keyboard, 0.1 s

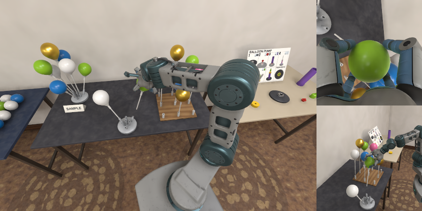R -76 469 590, -20 75 63, 74 -31 60, 90, tips 0 -55 157, 54 0 157, 0 54 157, -54 0 157. Base. Camera 1564, 0 75 66, 100 0 0

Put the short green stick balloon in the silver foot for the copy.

> a3 f5 w8 k3 e2 x15
